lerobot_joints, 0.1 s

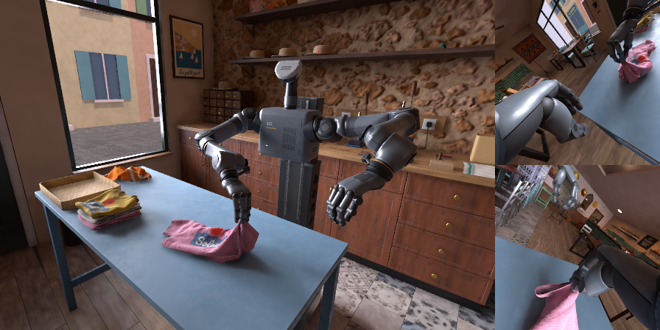R joints 67 29 -69 90 57 -33 18, 615 164 152, 16 30 -94, 45 82 34, 0, tips 15 41 124, 24 48 124, 6 52 127, -13 48 121. L joints 21 104 -23 98 130 -44 -35, 567 451 237, 15 -10 -98, -84 52 -18, 28, tips 17 -25 123, 26 -69 125, 6 -70 124, -15 -69 121. Torso joints 636. Base. Camera 1202 617 562, -76 -58 -30, -61 79 2
{"right_j1.pos": 66.7, "right_j2.pos": 29.4, "right_j3.pos": -68.8, "right_j4.pos": 90.1, "right_j5.pos": 57.1, "right_j6.pos": -33.2, "right_j7.pos": 18.4, "right_grip.pos": 0, "right_thumb_x.pos": 14.7, "right_thumb_y.pos": 41.0, "right_thumb_z.pos": 123.9, "right_index_x.pos": 23.6, "right_index_y.pos": 48.3, "right_index_z.pos": 124.2, "right_middle_x.pos": 5.6, "right_middle_y.pos": 51.6, "right_middle_z.pos": 126.6, "right_ring_x.pos": -12.6, "right_ring_y.pos": 47.9, "right_ring_z.pos": 121.4, "left_j1.pos": 21.0, "left_j2.pos": 104.3, "left_j3.pos": -22.8, "left_j4.pos": 97.6, "left_j5.pos": 129.8, "left_j6.pos": -44.4, "left_j7.pos": -35.4, "left_grip.pos": 29, "left_thumb_x.pos": 17.1, "left_thumb_y.pos": -25.0, "left_thumb_z.pos": 123.3, "left_index_x.pos": 25.5, "left_index_y.pos": -69.0, "left_index_z.pos": 124.6, "left_middle_x.pos": 5.6, "left_middle_y.pos": -69.5, "left_middle_z.pos": 124.2, "left_ring_x.pos": -14.6, "left_ring_y.pos": -69.2, "left_ring_z.pos": 120.9, "t1.pos": 636.0, "forward.pos": 0.0, "left.pos": 0.0, "turn_left.pos": 0.0}

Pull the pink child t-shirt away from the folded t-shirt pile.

{"right_j1.pos": 67.0, "right_j2.pos": 25.1, "right_j3.pos": -70.7, "right_j4.pos": 84.4, "right_j5.pos": 57.9, "right_j6.pos": -32.1, "right_j7.pos": 16.1, "right_grip.pos": 0, "right_thumb_x.pos": 22.2, "right_thumb_y.pos": 76.8, "right_thumb_z.pos": 105.1, "right_index_x.pos": 21.7, "right_index_y.pos": 27.3, "right_index_z.pos": 113.8, "right_middle_x.pos": 5.6, "right_middle_y.pos": 37.1, "right_middle_z.pos": 118.9, "right_ring_x.pos": -12.2, "right_ring_y.pos": 47.8, "right_ring_z.pos": 121.4, "left_j1.pos": 21.0, "left_j2.pos": 104.3, "left_j3.pos": -22.8, "left_j4.pos": 97.6, "left_j5.pos": 129.8, "left_j6.pos": -44.4, "left_j7.pos": -35.3, "left_grip.pos": 29, "left_thumb_x.pos": 17.2, "left_thumb_y.pos": -24.8, "left_thumb_z.pos": 123.4, "left_index_x.pos": 25.4, "left_index_y.pos": -69.1, "left_index_z.pos": 124.5, "left_middle_x.pos": 5.6, "left_middle_y.pos": -69.6, "left_middle_z.pos": 124.1, "left_ring_x.pos": -14.3, "left_ring_y.pos": -69.7, "left_ring_z.pos": 120.8, "t1.pos": 636.0, "forward.pos": 0.0, "left.pos": 0.0, "turn_left.pos": 0.0}
